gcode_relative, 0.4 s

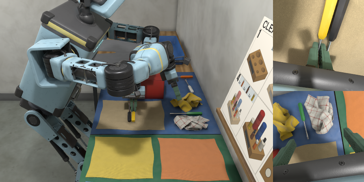R 558 -126 175, 35 4 -94, 15 -99 1, 110. L 349 -58 18, -1 -1 -100, -99 -13 1, 5. Base. Camera 529 -1213 769, -12 87 -48, 99 14 0

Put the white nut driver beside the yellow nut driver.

T2 G91 G1 X0.0 Y0.0 Z0.2 A0.0 B0.0 C0.0 S19.9
